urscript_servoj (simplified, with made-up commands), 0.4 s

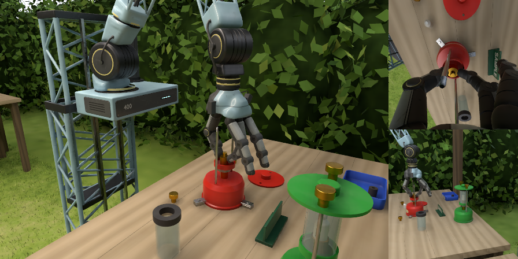R joints -12 26 -24 126 21 32 -14, 564 -73 140, -1 1 -100, 97 -24 -1, 19, tips 0 -23 175, 30 105 171, 0 19 177, -30 105 170. Torso joints 569. Camera 876 -686 426, -53 79 -31, 83 56 0
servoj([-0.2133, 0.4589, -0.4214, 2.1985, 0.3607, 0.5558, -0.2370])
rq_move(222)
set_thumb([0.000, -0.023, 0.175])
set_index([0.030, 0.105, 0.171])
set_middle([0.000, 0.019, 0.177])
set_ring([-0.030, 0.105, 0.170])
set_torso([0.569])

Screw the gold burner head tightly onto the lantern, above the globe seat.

servoj([-0.3756, 0.5008, -0.6126, 2.2008, 0.5188, 0.5863, 0.3449])
rq_move(223)
set_thumb([0.000, -0.024, 0.175])
set_index([0.030, 0.107, 0.170])
set_middle([0.000, 0.018, 0.177])
set_ring([-0.030, 0.108, 0.169])
